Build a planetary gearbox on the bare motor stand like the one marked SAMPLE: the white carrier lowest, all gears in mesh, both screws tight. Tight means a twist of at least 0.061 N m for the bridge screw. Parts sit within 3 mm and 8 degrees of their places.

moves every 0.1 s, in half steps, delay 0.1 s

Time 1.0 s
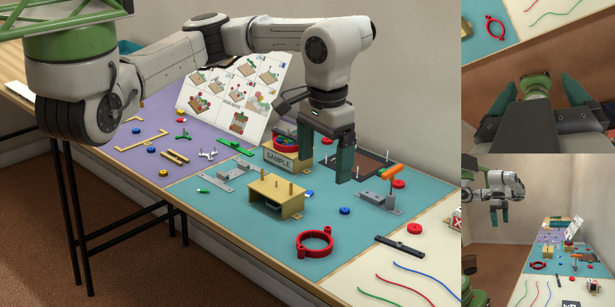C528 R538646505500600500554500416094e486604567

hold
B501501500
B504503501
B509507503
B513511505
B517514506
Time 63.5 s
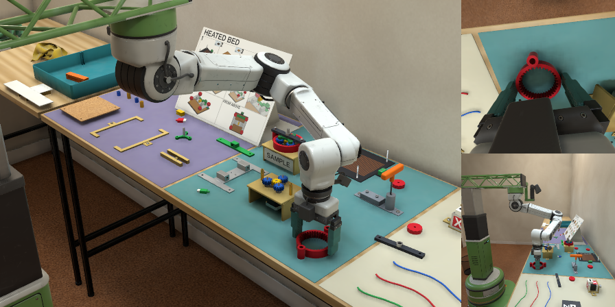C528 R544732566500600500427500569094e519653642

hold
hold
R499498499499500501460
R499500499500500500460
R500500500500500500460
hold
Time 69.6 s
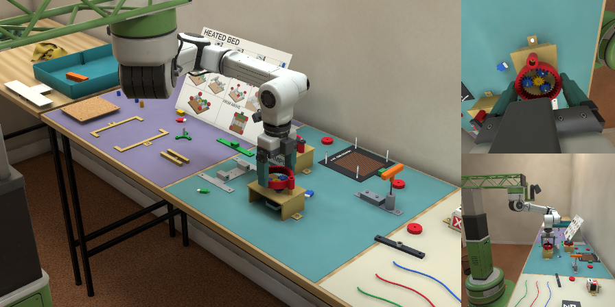C528 R524713612500600500426500433087e469647673

R499500501
R497500500
R500500497
R501498499
R501498501
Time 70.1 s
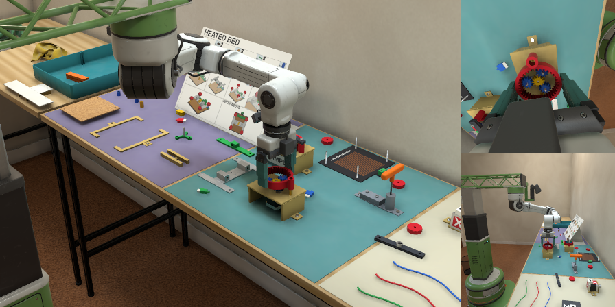C528 R524714612500600500426500433087e469647673

R499500501
R499500499
hold
R500500500
hold
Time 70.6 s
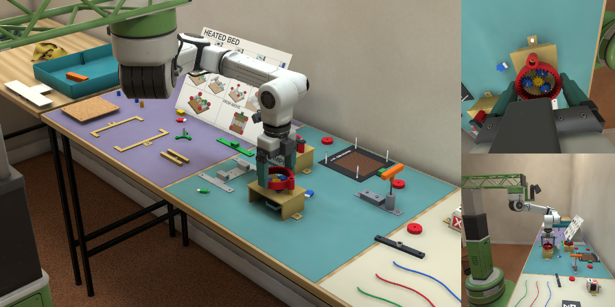C528 R524714612500600500426500433087e469647673

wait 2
R500500500
R500502500
R500504500
R500506500
R500508500
R500510500
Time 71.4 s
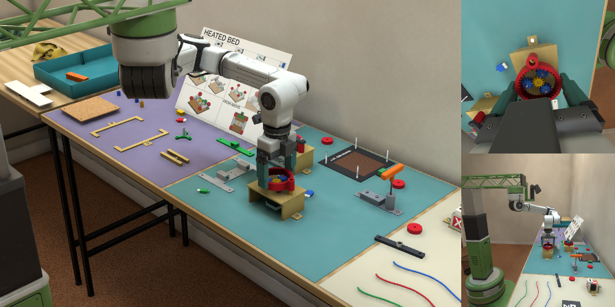C528 R524715612500600500425500433087e468648673

R500510500
R500510500
R500510500
R500510500
R500508500
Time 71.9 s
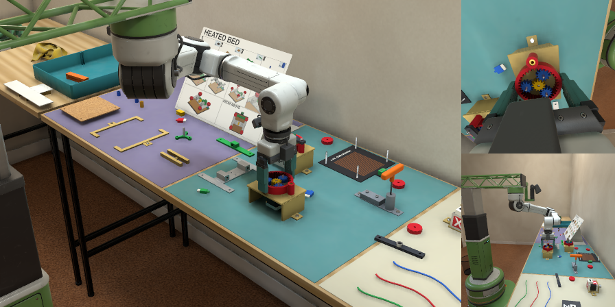C528 R524718612500600500425500433087e468650673

hold
hold
R500500500
hold
hold
hold
R500500500500500500510
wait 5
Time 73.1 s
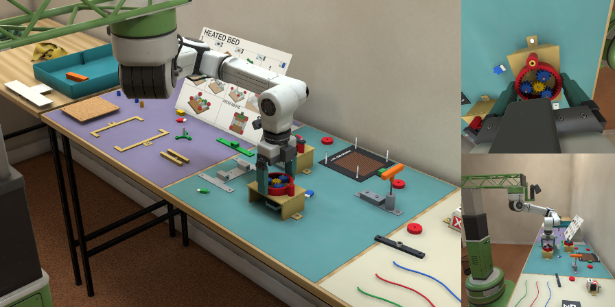C528 R524718612500600500425500433094e468650673

hold
hold
R499482499
R497466503
R487464520500498500500
R475474542
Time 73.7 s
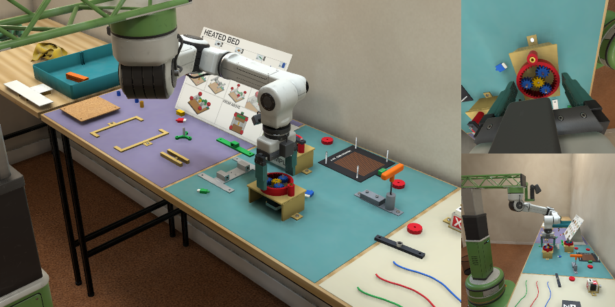C528 R523714613500600500425500433094e468648673

R459482565500498500500
R448488583500496500460
R443492592500496500460e377468506
R442496593500496500460e379476495
R440500594e378502482
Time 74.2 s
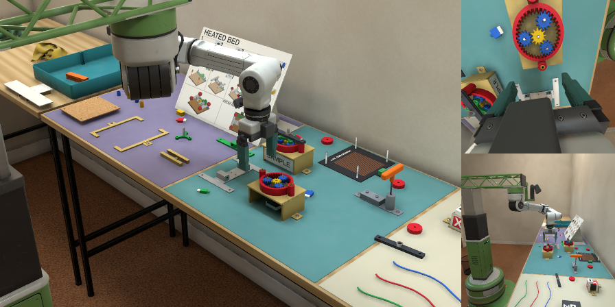C528 R511710632500600500427500431094e444642676

R440502594500496500500e386510474
R440502594501496501460e398504472
R442502596501496501460e409516466
R442504596500496500460e419516464
R442506593501496499464
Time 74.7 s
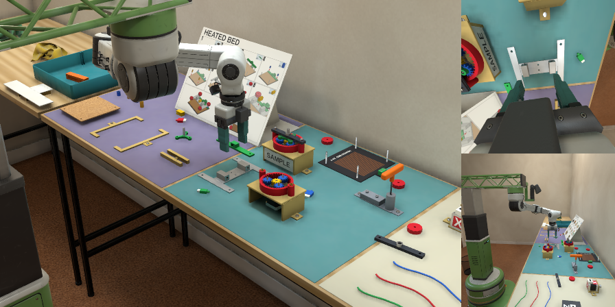C528 R495711657500600499430500429058e415643668

R442508593503496500500
R443508594
R443508594500496500500
R442508593500496500500
R442510593500496500500e477490487
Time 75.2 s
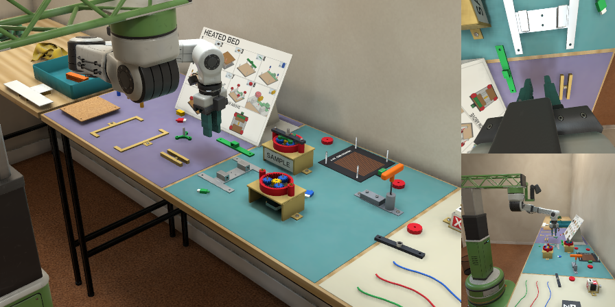C528 R479713682500600500432500426026e401643661

R442514593501496501500
R442516593501496501500
R443516592
R446518589501496499500
R452522578e507506504
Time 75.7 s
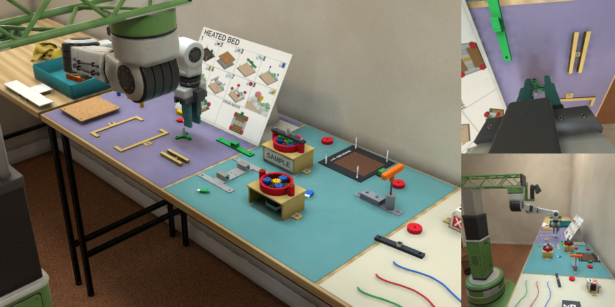C528 R463717706500600499434500424026e397643658

R467524554501498501500e512508505
R480520531e510510504
R493512513e504506501
R499504504
hold
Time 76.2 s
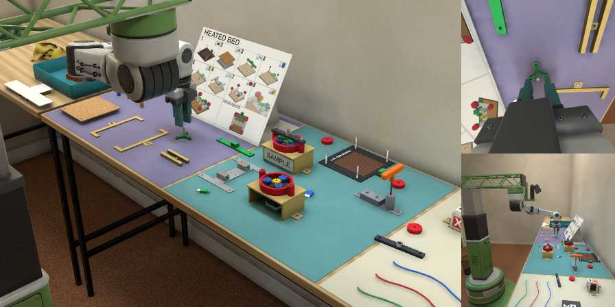C528 R456722717500600500436500424026e400645659

hold
hold
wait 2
R500512500
R500526500
R500534500
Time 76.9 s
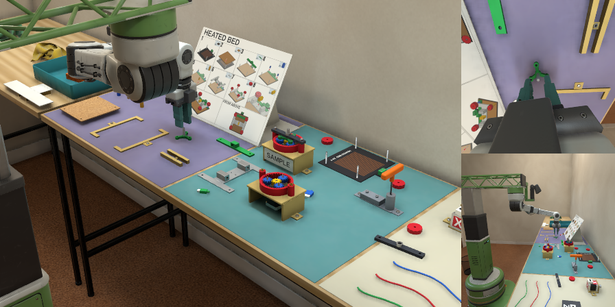C528 R456724717500600500436500424026e400646659

R500532500
R500526500
R500520497
R499512499
hold
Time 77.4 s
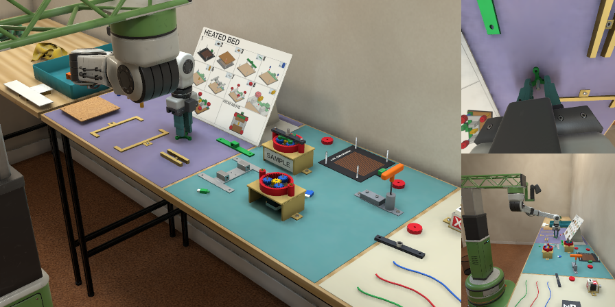C528 R456731717500600500436500424026e401651659

hold
hold
R500498500500500500474
hold
hold
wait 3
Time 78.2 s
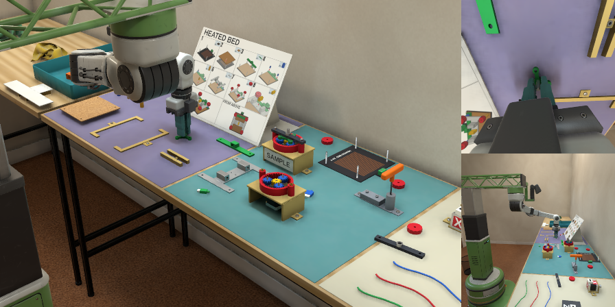C528 R456731717500600500436500424008e401651659

hold
hold
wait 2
R503482497
R505462491
R519448471500506500500e484464499
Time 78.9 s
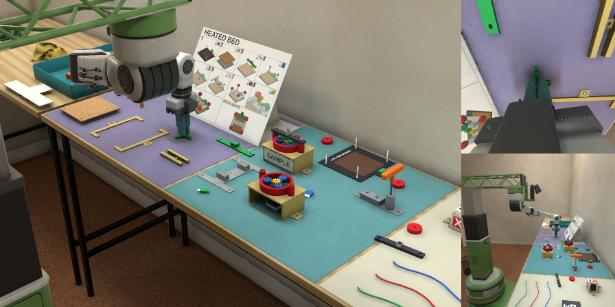C528 R456730717500600500436500424007e401650659

R535448445500510500500
R548452424500514500500
R552460414499516499500
R556466410499516499500e499486501
R557472408497516500500e505484507
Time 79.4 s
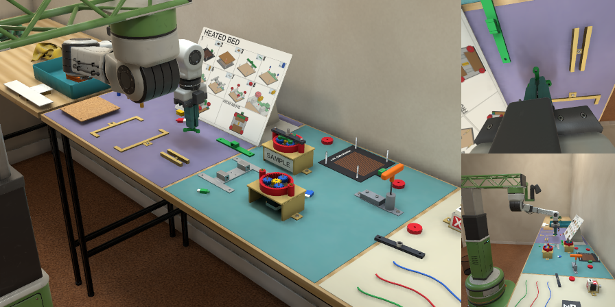C528 R467716700500600501428501431007e397642658

R558474407499518501500e515484514
R558478407500518500500e523492516
R558480407499516499500e529494519
R556480407497516500500e535500521
R557482406499518501500e542518522
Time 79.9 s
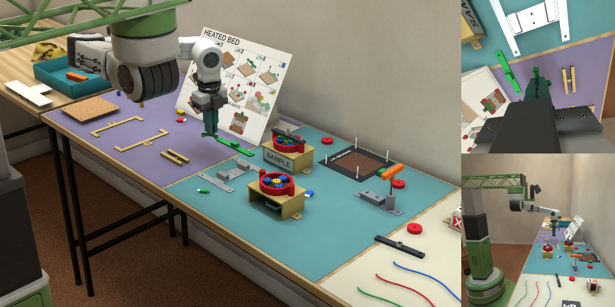C528 R481711678500600501419500442007e401640662

R558484407500518500500
R558486407499518499500
R558486407499516499500
R558488407500516500500
R558490407500518500500
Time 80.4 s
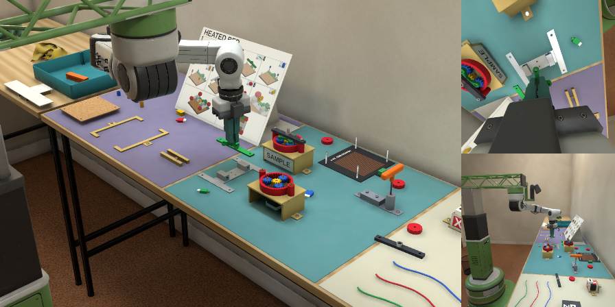C528 R497707653500600500410500455007e416644669

R557492406500518500500e604506525
R558492404500518500500
R560496406500518500500
R558498407497516500500
R553504413497516500500
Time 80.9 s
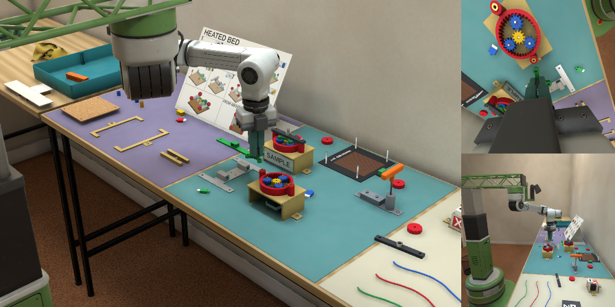C528 R513705629500600501404500471007e445646675

R545508425500514500500
R530516449500510500500
R517518472
R507514490
hold
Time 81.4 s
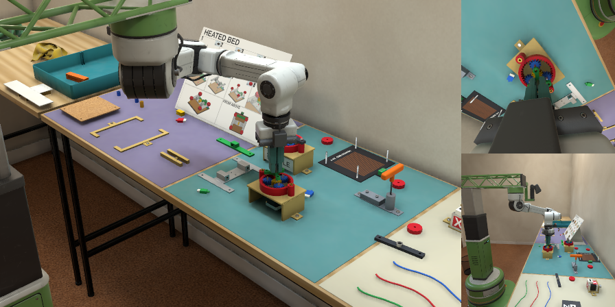C528 R523708613500600500402500481007e467651673

hold
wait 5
R500500500
R500504500
R500506500
R500508500
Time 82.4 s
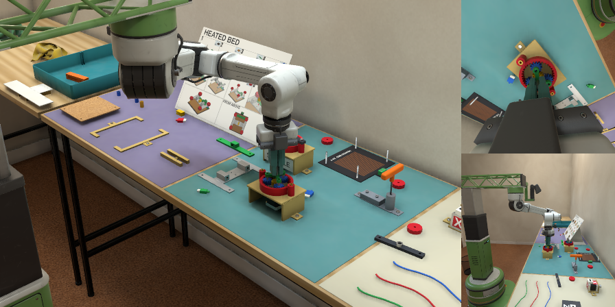C528 R524709612500600500402500480007e467652672

R500508500
R500510500
R500508500e499500501
R500506500e501496501
hold
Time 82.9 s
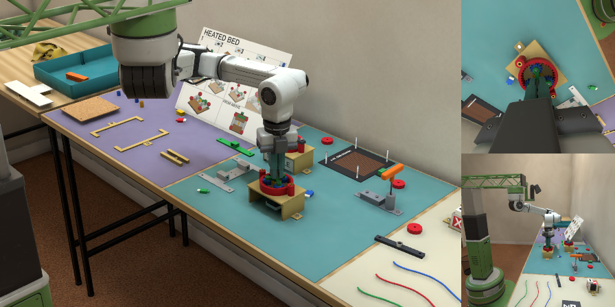C528 R524711612500600500402500480007e467653672

hold
R499502499500500500513
hold
hold
hold
hold
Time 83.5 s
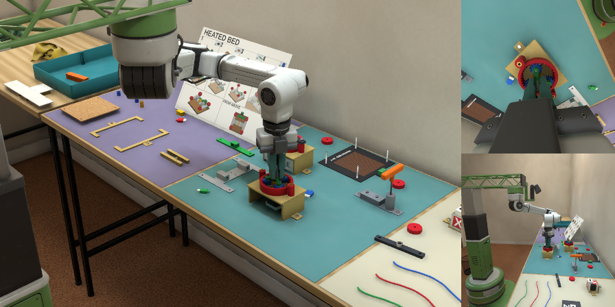C528 R524712612500600500402500480016e467652672

hold
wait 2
R500478500
R503458497
R519448485500496500500
R539450473500490500500
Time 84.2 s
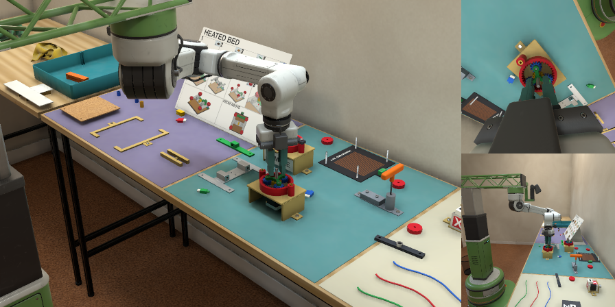C528 R524706612500600500402500480020e470649672

R563466455500482500500
R578484442500476500512
R588500434500474500500e610502452
R589508435501476499500
R589516435501476499500
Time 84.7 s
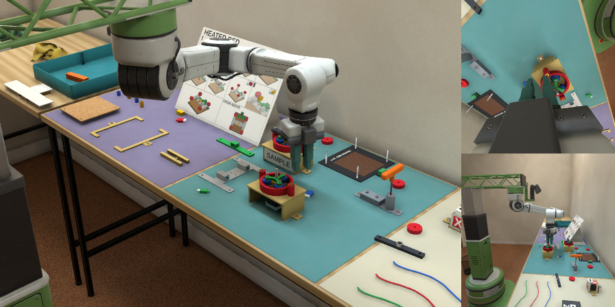C528 R541700600500600500407499464020e491649665

R588520434500474500500
R587524436499474499500
R585526437500476497500e572510431
R587530438500476497500e568506429
R587532438500476497500e563506425
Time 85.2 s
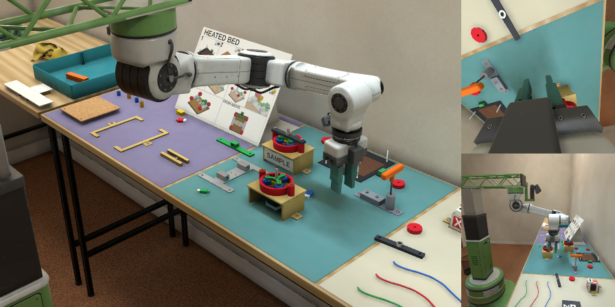C528 R564706584499600500417500444032e514652648

R585536440499476499500
R582538440500476500500
R577544446501478499500
R569542452500482497500
R548538468500488497500
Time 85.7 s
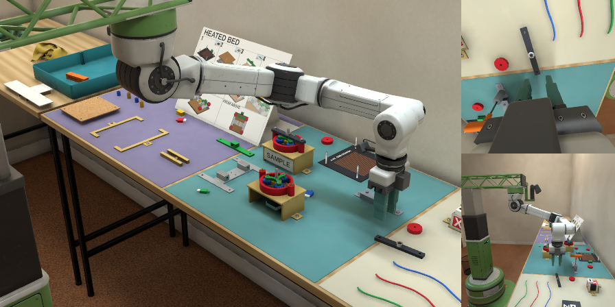C528 R586716568499600500431499428032e529655627

R528530482500492497500
R511516494
hold
hold
hold
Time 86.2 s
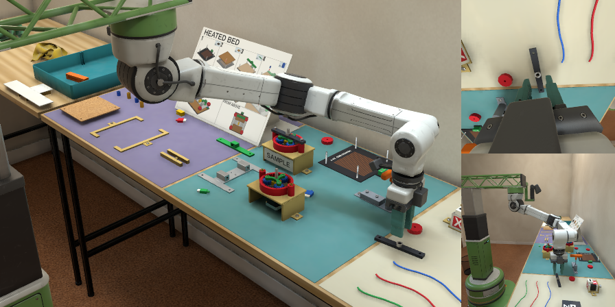C528 R593722563500600500436500423032e532657618

hold
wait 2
R500516500
R500532500e500508494
R500542500
R501542501500502500500
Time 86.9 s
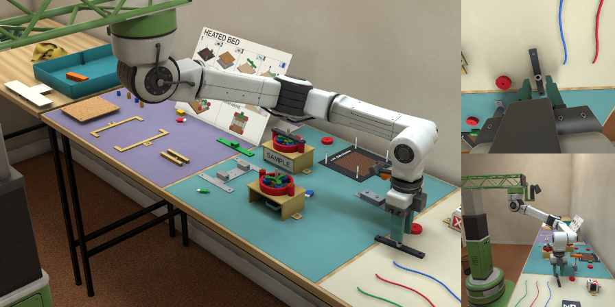C528 R593726563500600500436500423032e532658618

R499538501
R500526500
R500514500
hold
hold
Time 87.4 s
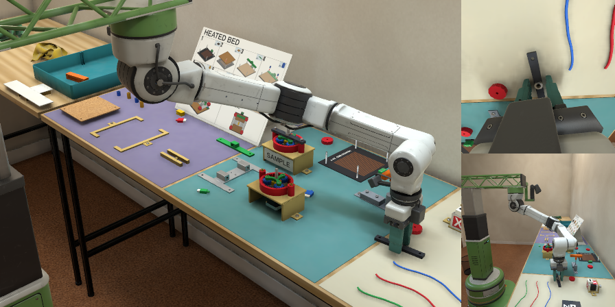C528 R593734563500600500435500424032e531662616

hold
hold
R500498500500500500468
hold
hold
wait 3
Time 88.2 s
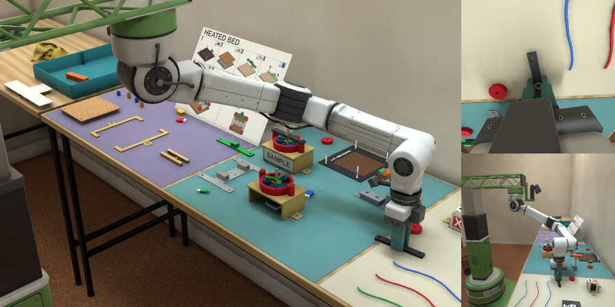C528 R593733563500600500435500424016e531662616

hold
hold
R499480501
R493458505
R474442519
R452436535500502500500e479478565
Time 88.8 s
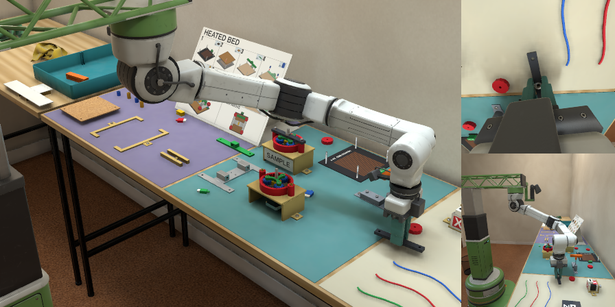C528 R592728564500600500435500424016e531660618

R434438548499504501500e467478581
R424446553500506503500e457480585
R419454559
R415458560500504503500
R413462562499506501500
